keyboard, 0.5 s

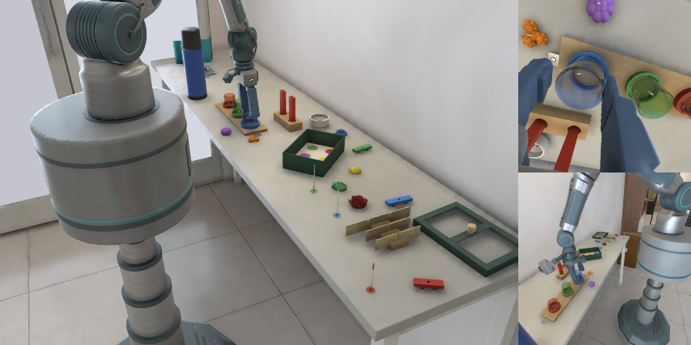R -68 624 1500, 0 100 0, -41 0 91, 67. Base. Camera 685, -2 51 86, 100 4 0

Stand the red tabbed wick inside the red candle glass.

> d7 r50 s20 x40
